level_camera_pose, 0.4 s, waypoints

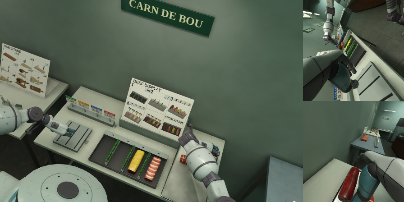R 480 1389 850, 14 93 34, 96 -5 -26, 119, tips 21 -30 142, 30 145 143, 5 146 144. L -382 1348 895, 18 87 46, -93 0 37, 23, tips 21 -36 153, 30 -79 154, 6 -79 155. Base. Camera 1492, 8 75 66, 99 -11 0
R620847463514593534596495474119t500500500i500500500m500500500 L405837474518587546407500537023t500500500i500500500m500500500 B500500500

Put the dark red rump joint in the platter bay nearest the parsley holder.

R625852464517593534595494468119m500501499 L405837474519587546407500537023
